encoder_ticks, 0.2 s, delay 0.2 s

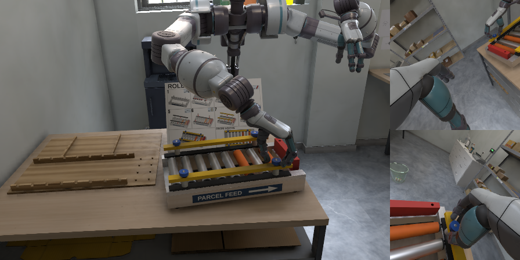R joints 104 21 -98 56 116 -46 -38, 915 -4 983, 0 5 -100, 48 88 5, 34, tips 22 31 154, 33 86 155, 9 85 155. L joints 37 69 5 135 66 -94 40, 524 378 1179, 0 0 -100, -100 0 0, 119, tips 21 14 152, 30 -130 154, 6 -130 154. Torso joints 511. Base. Camera 1812 -272 1512, -91 1 -42, 4 100 -5
3229,2286,936,2687,3370,1524,1619,34,22,31,154,33,86,155,9,85,155,2468,2830,2107,3589,2795,974,2504,119,21,14,152,30,-130,154,6,-130,154,511,0,0,2048

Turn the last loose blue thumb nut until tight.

3229,2285,937,2684,3371,1522,1618,30,21,32,154,33,81,155,9,80,155,2470,2830,2105,3589,2794,973,2504,119,21,14,152,30,-130,154,6,-130,154,511,0,0,2048
